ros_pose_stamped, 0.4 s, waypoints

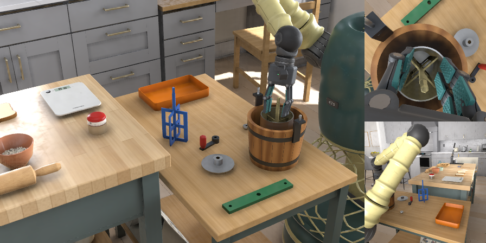R 552 84 203, 26 17 -95, 54 -84 0, 50. Camera 1530 1201 1010, -42 -76 -50, -87 50 -2
pose: {position: {x: 0.5522, y: 0.0839, z: 0.2034}, orientation: {x: -0.948, y: -0.276, z: -0.152, w: 0.045}}
gripper: {position: 0.0497}

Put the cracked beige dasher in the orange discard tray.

pose: {position: {x: 0.5519, y: 0.0846, z: 0.2029}, orientation: {x: -0.948, y: -0.276, z: -0.152, w: 0.045}}
gripper: {position: 0.0097}
